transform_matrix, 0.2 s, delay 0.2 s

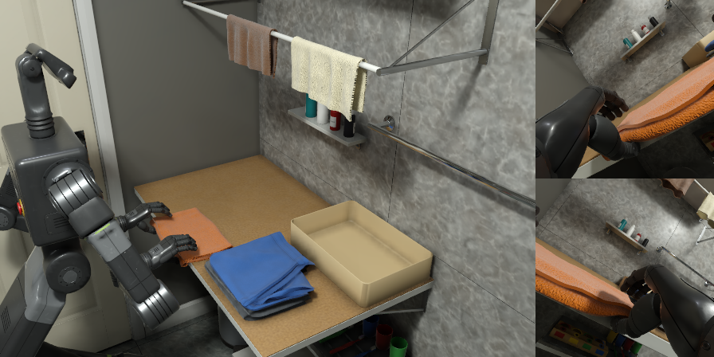R 333 -44 819, 81 9 -58, 59 -1 81, 47, tips 15 16 124, 21 77 125, 4 78 125, -13 78 121, -27 80 109. L 336 164 819, 81 -1 -59, -59 1 -81, 54, tips 15 -10 125, 21 -81 126, 4 -78 125, -12 -79 122, -27 -83 111. Base. Camera -149 -1363 1806, 46 76 -46, 85 -52 -1
right matrix: -0.067 0.585 0.808 0.333 0.996 -0.010 0.090 -0.044 0.061 0.811 -0.582 0.819; gripper: 0.047; thumb: 0.015 0.016 0.124; index: 0.021 0.077 0.125; middle: 0.004 0.078 0.125; ring: -0.013 0.078 0.121; little: -0.027 0.080 0.109
left matrix: -0.013 -0.589 0.808 0.336 -1.000 0.007 -0.011 0.164 0.001 -0.808 -0.589 0.819; gripper: 0.054; thumb: 0.015 -0.010 0.125; index: 0.021 -0.081 0.126; middle: 0.004 -0.078 0.125; ring: -0.012 -0.079 0.122; little: -0.027 -0.083 0.111
base: 0.000 0.000 0.000

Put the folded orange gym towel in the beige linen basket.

right matrix: -0.067 0.585 0.808 0.330 0.996 -0.009 0.089 -0.044 0.060 0.811 -0.582 0.820; gripper: 0.034; thumb: 0.015 0.022 0.124; index: 0.021 0.069 0.125; middle: 0.004 0.070 0.125; ring: -0.013 0.070 0.121; little: -0.027 0.075 0.109
left matrix: -0.013 -0.591 0.807 0.333 -1.000 0.007 -0.011 0.163 0.001 -0.807 -0.591 0.820; gripper: 0.041; thumb: 0.015 -0.017 0.125; index: 0.021 -0.073 0.126; middle: 0.004 -0.070 0.125; ring: -0.012 -0.071 0.122; little: -0.028 -0.091 0.109
